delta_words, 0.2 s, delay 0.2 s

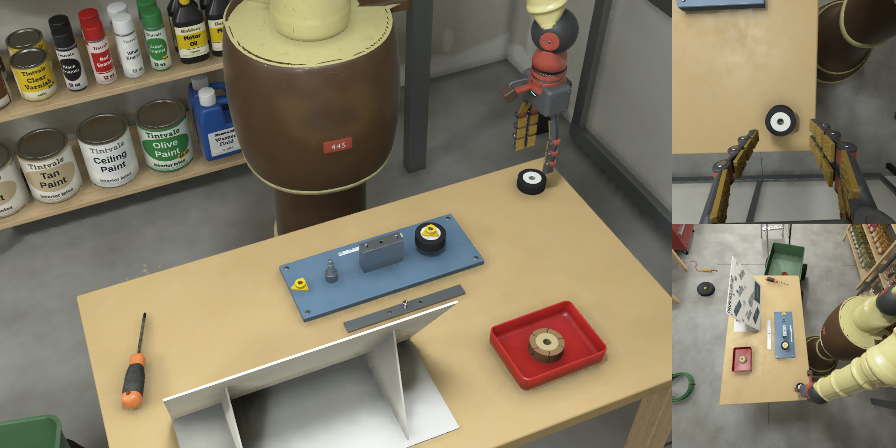R 359 1084 1300, 1 100 -1, -37 1 93, 76. Base. Camera 1166, -3 70 72, 100 4 0

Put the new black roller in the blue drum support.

R left 3 down 44 near 8 tipaway 0 close 3 B500500500
